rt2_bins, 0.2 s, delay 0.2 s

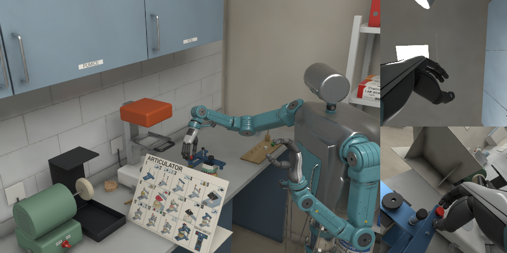R 548 -353 1061, 1 3 -100, 72 69 3, 38, tips 15 19 124, 24 71 125, 6 72 125. L 384 216 1344, 85 -7 52, 53 9 -84, 36, tips 15 -21 124, 24 -72 126, 6 -72 125. Base. Camera 890 1261 1896, -19 -90 -38, -98 21 -2

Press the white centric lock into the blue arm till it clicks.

0 115 111 146 128 128 107 162 128 130 128 128 128 128 128 128 128 128 128 128 128 128 128 159 128 128 128 128 128 128 128 128 128 128 128 128
